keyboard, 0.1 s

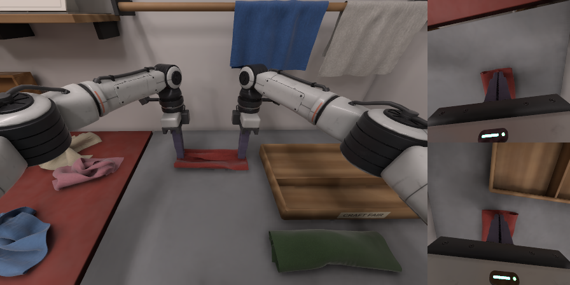R 97 389 450, -3 100 -5, 0 -5 -100, 3. L -116 389 453, 3 100 -6, 0 6 100, 3. Base. Camera 413, 0 60 80, 100 0 0

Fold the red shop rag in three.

R> w4 z15 L> w3 z15
